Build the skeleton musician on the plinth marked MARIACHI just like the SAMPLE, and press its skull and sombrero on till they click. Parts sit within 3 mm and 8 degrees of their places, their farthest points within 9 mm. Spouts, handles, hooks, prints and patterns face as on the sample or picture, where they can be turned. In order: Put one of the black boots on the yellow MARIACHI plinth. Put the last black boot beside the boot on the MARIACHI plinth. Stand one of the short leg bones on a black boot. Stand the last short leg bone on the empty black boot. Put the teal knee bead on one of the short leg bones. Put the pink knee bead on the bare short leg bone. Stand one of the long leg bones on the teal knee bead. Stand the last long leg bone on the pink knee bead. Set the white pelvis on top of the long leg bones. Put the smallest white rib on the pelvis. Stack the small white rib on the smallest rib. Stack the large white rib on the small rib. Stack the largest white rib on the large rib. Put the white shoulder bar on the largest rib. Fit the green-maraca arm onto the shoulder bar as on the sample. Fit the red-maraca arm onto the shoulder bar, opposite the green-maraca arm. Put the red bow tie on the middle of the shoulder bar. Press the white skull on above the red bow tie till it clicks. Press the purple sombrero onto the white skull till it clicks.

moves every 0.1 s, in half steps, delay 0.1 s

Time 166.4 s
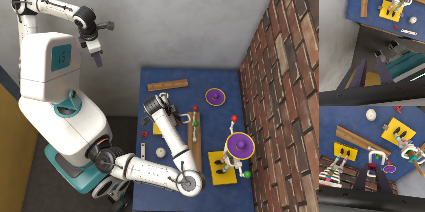C564 R528793377542590516465500594023e531741299 L438758431500600499539500408030e373708465

R492472531500462500500
R490472531500464500500
R490472531502464500500
R488474531500462500500
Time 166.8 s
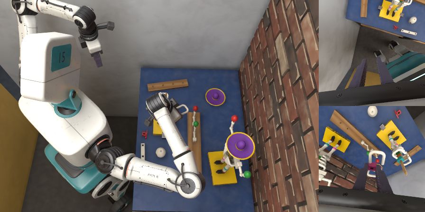C564 R526786385535590528438500578023e530740298 L438758431500600499539500408030e373708464

R488474533500462500500
R484476533500464500500
R482476535502464498500
R480480535502462498500
